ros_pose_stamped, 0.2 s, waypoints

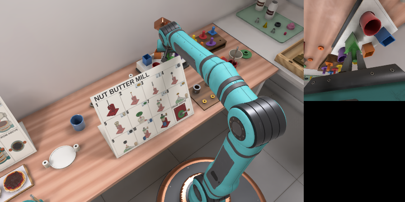R 602 -283 134, 29 -32 -90, 76 65 2, 14. Base. Camera -11 463 1006, 42 -43 -80, -72 -70 0
pose: {position: {x: 0.6021, y: -0.2833, z: 0.1341}, orientation: {x: 0.411, y: 0.884, z: -0.087, w: 0.206}}
gripper: {position: 0.0145}
base: {forward: 0.0000, left: 0.0000, turn_left: 0.000}

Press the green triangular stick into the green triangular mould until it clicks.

pose: {position: {x: 0.6023, y: -0.2832, z: 0.1238}, orientation: {x: 0.411, y: 0.884, z: -0.088, w: 0.205}}
gripper: {position: 0.0096}
base: {forward: 0.0000, left: -0.0002, turn_left: 0.000}
